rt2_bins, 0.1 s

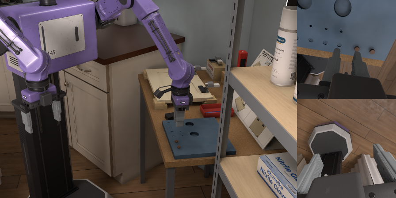R 340 -250 981, 0 0 -100, -1 -100 0, 94. L 545 200 874, -1 0 -100, 77 -64 -1, 24. Base. Camera 1246 -756 1548, -60 67 -44, 74 67 1

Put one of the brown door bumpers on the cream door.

0 128 128 128 128 128 128 0 129 126 125 128 128 128 190 128 128 128
